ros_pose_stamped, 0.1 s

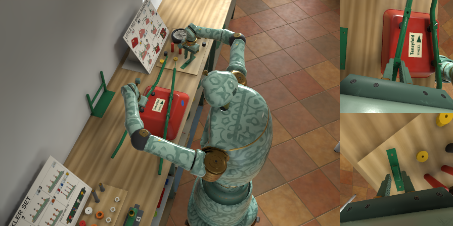R 415 -608 866, 3 9 -100, 94 -35 0, 29. L 539 -91 973, -6 -40 -91, -99 16 0, 16. Base. Camera 69 920 2391, 17 -57 -80, -96 -30 0
right_pose: {position: {x: 0.4146, y: -0.6079, z: 0.8662}, orientation: {x: -0.821, y: -0.569, z: -0.038, w: 0.026}}
right_gripper: {position: 0.0293}
left_pose: {position: {x: 0.5386, y: -0.0912, z: 0.9729}, orientation: {x: 0.635, y: -0.744, z: 0.134, w: 0.157}}
left_gripper: {position: 0.0165}
base: {forward: 0.0000, left: 0.0000, turn_left: 0.000}

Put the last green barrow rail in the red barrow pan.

right_pose: {position: {x: 0.4145, y: -0.6078, z: 0.8663}, orientation: {x: -0.821, y: -0.569, z: -0.038, w: 0.027}}
left_pose: {position: {x: 0.5391, y: -0.0905, z: 0.9663}, orientation: {x: 0.636, y: -0.743, z: 0.136, w: 0.155}}
left_gripper: {position: 0.0005}
base: {forward: 0.0001, left: 0.0000, turn_left: 0.000}
